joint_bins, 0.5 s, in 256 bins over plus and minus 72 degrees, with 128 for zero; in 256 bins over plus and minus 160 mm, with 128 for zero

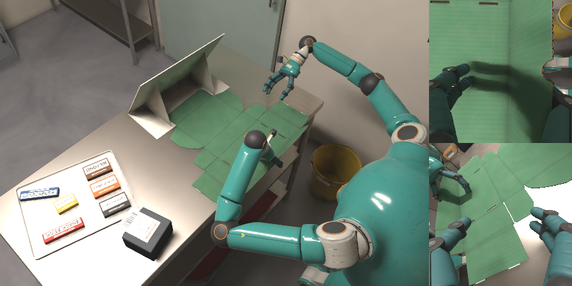R joints 86 65 -33 66 125 -87 51, 614 -213 85, 0 83 -56, 86 -29 -42, 89, tips 0 -54 146, 12 52 147, -12 53 146. L joints 84 47 -33 115 85 -92 77, 461 22 24, 2 -47 -88, -100 -1 -2, 91, tips 0 55 146, 12 -53 147, -12 -52 147. Torso joints 361. Base. Camera 63 755 1158, 41 -45 -79, -74 -67 0

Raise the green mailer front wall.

130 125 127 118 132 129 145 150 128 131 128 128 123 128 128 122 128 133 127 129 135 131 125 140 176 128 131 127 128 128 128 128 118 127 128 128 128 128
